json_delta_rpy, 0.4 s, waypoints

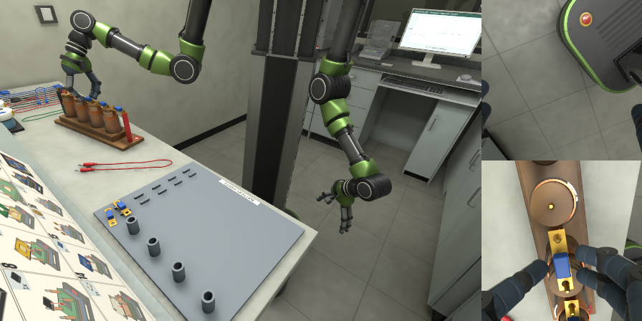R 288 -630 998, -4 -1 -100, -98 20 4, 25, tips 0 -21 145, 12 21 147, -12 20 146. L 166 315 674, -11 -10 -99, -69 -71 15, 126, tips 0 75 145, 12 -74 147, -12 -74 147. Base. Camera 915 192 1337, -79 -26 -56, -35 93 6

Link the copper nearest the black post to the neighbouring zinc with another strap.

{"right": {"position": {"x": 14.4, "y": 18.4, "z": 32.6}, "rotation": {"roll": 0.0, "pitch": 0.0, "yaw": 3.0}, "thumb": {"thumb_x": 0.0, "thumb_y": 0.1, "thumb_z": 0.0}, "index": {"index_x": 0.0, "index_y": 0.2, "index_z": -1.0}, "middle": {"middle_x": 0.0, "middle_y": 0.3, "middle_z": -0.1}}, "left": {"position": {"x": 0.0, "y": 0.1, "z": 0.0}}, "base": {"forward": 0.0, "left": -0.1, "turn_left": 0.0}}
